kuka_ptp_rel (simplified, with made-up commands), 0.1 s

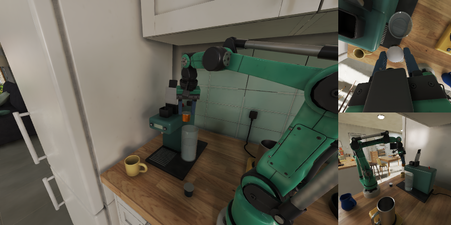R joints 26 -12 79 -8 78 34, 253 -151 265, 13 -22 -97, -85 -52 0, 35. Camera 52 263 427, 52 -78 -35, -83 -56 0

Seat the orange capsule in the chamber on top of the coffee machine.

PTP_REL {A1 -1.65, A2 4.57, A3 -3.35, A4 -0.27, A5 0.28, A6 0.93}
GRIP(31.2)
